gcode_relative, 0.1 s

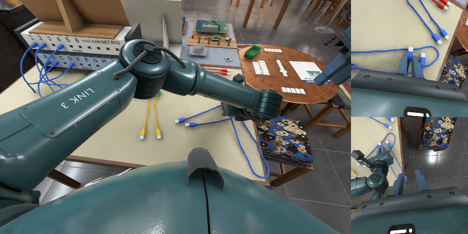R 423 -293 251, 18 3 -98, 17 -99 0, 31. L 512 -132 31, 62 20 -76, 31 -95 0, 13. Base. Head 8 52. Camera 103 10 465, 61 9 -79, 14 -99 0

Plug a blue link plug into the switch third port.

T1 G91 G1 X7.4 Y12.9 Z-16.6 A0.2 B-1.5 C-0.4 S27.9
T2 G91 G1 X-11.4 Y12.4 Z9.2 A0.0 B-0.3 C0.7 S0.4
